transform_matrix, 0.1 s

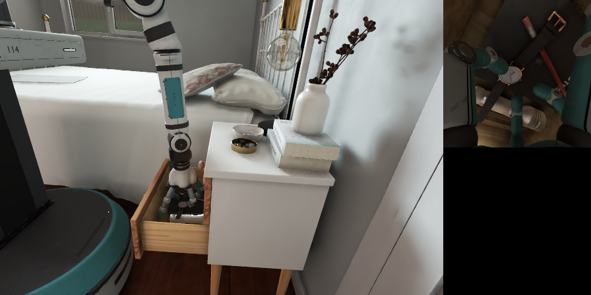R 499 133 34, 7 2 -100, 95 -30 6, 47, tips 0 -31 133, 111 -36 131, 19 25 133, -19 25 133, -112 -37 129. Camera 618 -548 570, 1 91 -41, 100 2 7
matrix: 0.294 0.953 0.072 0.499 0.955 -0.296 0.019 0.133 0.039 0.064 -0.997 0.034; gripper: 0.047; thumb: 0.000 -0.031 0.133; index: 0.111 -0.036 0.131; middle: 0.019 0.025 0.133; ring: -0.019 0.025 0.133; little: -0.112 -0.037 0.129

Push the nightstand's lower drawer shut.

matrix: 0.267 0.959 0.098 0.498 0.962 -0.271 0.026 0.128 0.051 0.087 -0.995 0.063; gripper: 0.045; index: 0.113 -0.037 0.129; middle: 0.018 0.024 0.133; ring: -0.018 0.023 0.133
